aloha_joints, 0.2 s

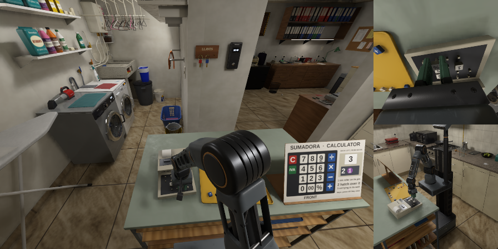R joints -24 20 124 0 37 21, 394 152 66, -1 0 -100, -6 100 0, 18. Torso joints 497. Base. Camera 28 159 702, 82 -7 -57, -9 -100 0
[-0.426, 0.343, 2.162, 0.004, 0.644, 0.362, 0.19, 0.497, 0.000, 0.000, 0.000]

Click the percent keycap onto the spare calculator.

[-0.430, 0.350, 2.172, -0.007, 0.616, 0.375, 0.00, 0.497, 0.000, 0.000, 0.000]
